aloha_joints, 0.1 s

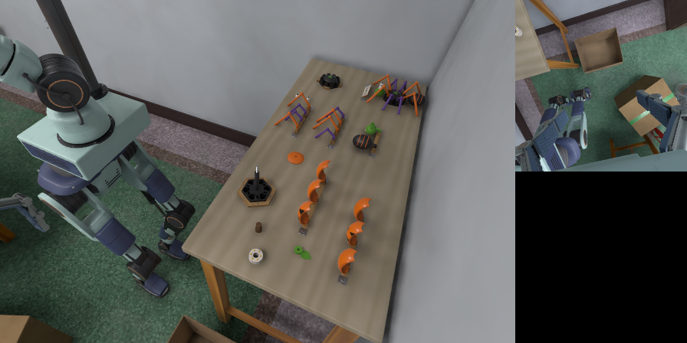R joints -59 -40 -92 108 -42 75 -20, 254 -358 1083, 0 0 -100, 0 -100 0, 138. Torso joints 380. Base. Camera 720 -367 1569, -27 59 -76, 90 43 1
[-1.027, -0.703, -1.599, 1.891, -0.733, 1.310, -0.353, 1.00, 0.380, 0.000, 0.000, 0.000]

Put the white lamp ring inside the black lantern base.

[-1.024, -0.701, -1.594, 1.887, -0.729, 1.316, -0.356, 1.00, 0.355, 0.000, 0.000, 0.000]
